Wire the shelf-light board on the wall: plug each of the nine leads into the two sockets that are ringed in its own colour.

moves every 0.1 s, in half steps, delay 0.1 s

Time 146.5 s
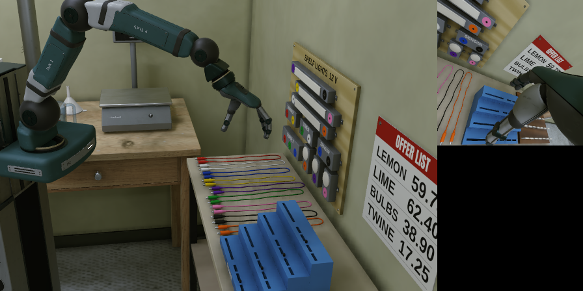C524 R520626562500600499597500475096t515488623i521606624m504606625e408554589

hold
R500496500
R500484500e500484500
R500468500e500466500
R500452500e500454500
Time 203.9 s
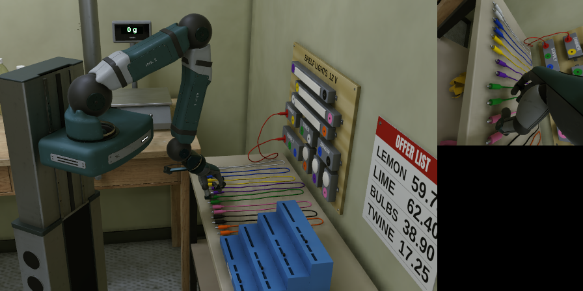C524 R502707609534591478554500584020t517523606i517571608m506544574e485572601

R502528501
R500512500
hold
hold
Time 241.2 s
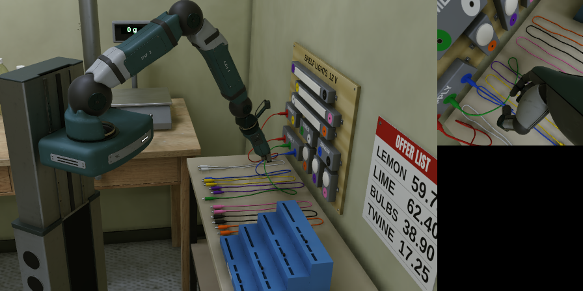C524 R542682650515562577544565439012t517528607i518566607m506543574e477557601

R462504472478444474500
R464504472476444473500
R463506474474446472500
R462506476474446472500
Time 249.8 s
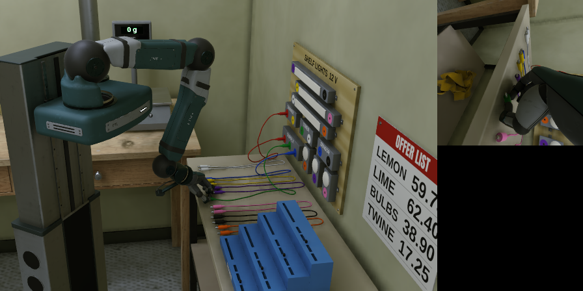C524 R498711615565574485523500597001t517534606i519557608m507544569e486587612

Rm500500497
R500486500t501508496m500500497
R500464500
R508450518507506509500m500500497
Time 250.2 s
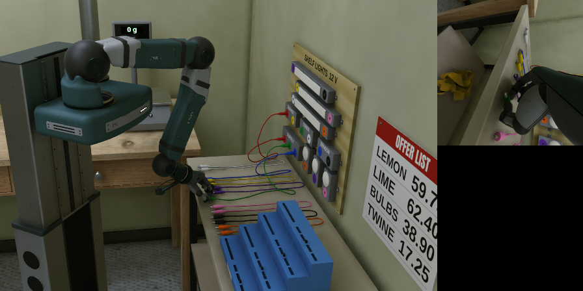C524 R498708615565574485523500597001t518534606i520556608m507544566e486583612

R514454545515514521500
R523472572523522533500
R529490589527528541500m500501499
R530500596527532545500
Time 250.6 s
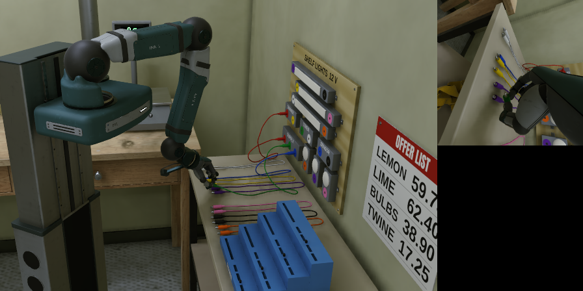C524 R502703628546588489537493593001t518534606i520556608m507544564e483569615

R529502600525534545500
R527502599523538544500
R527502599521540543500
R524506590519538538500
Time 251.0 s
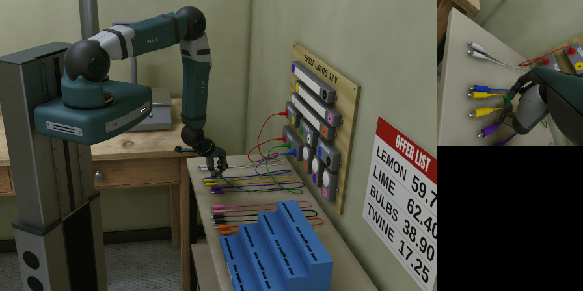C524 R507704648514599496562494578001t518534606i520556608m507545563e478565619

R521510577515532532500
R512522550511524522500
R504536523506512511500t501509496i501491495m500501499
R500536506508514507500t500505499
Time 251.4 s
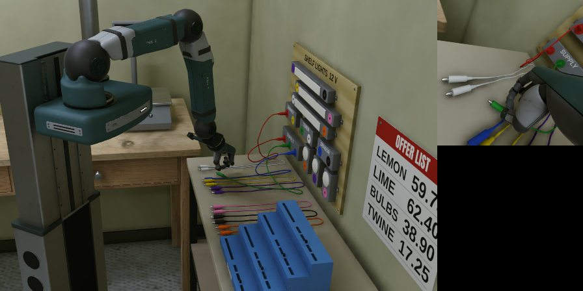C524 R509708660497600503575500566000t518539604i520550605m507545563e477570622

R500522504517526511500t500501503i499501503m500499511
R501508503519530512500t500502502
Rt500502502
Rt500499500
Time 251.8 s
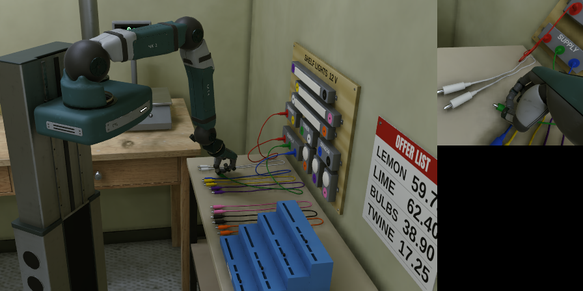C524 R509711661491599514585500553000t518541606i519552608m507544573e477573622

Rt500503498i500495497m500500499
R500500500500500500500t501506496i502492495m500500497
Rt501508496i502491495
Rm500500497
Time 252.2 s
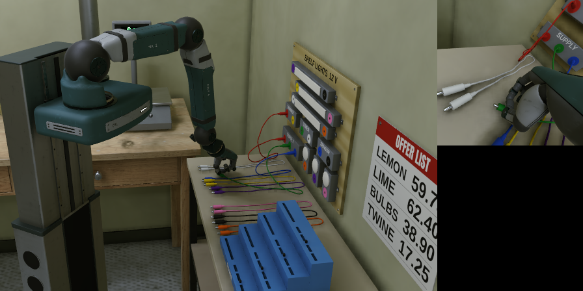C524 R509711661491599514585500553000t518541605i523550607m507544571e477573622

Rt501507496i498494496m500500497
Rm500500497
Rt501503498i501497497m500500497
Rt501501499i500500498m500500499
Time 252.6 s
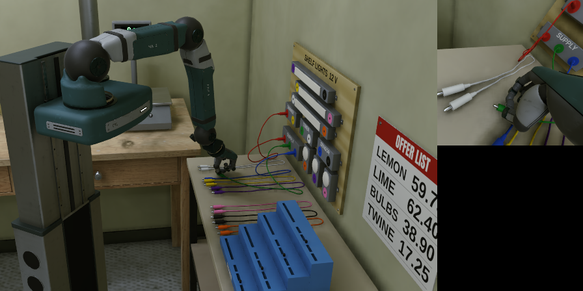C524 R509711661491599514585500553000t517541605i521550607m507544568e477573622

Rt500492501i498509501m500500502
Rt499484501i498518501m500500506
Rt498481501i498521501m500500506
Rt499484502i497515500
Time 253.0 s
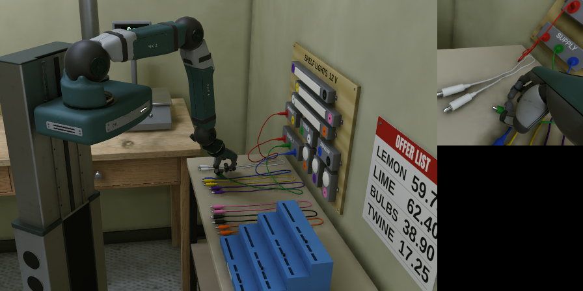C524 R509711661491599514585500553011t517529605i519566608m507544572e477573622

Rt500488502i498506500
hold
Rt501495501
Rt501497501
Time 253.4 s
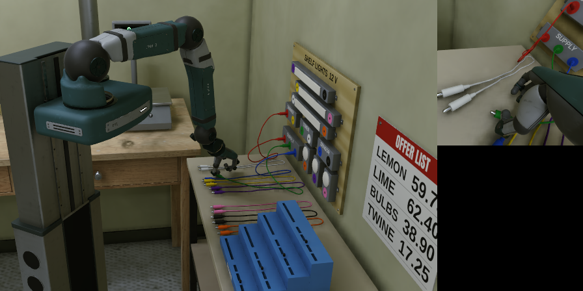C524 R509710661491599514585500553024t516519606i517572608m507544574e477573622

Rt501499501
Rt502500501i500499500
Rt501501501
Rt501501501
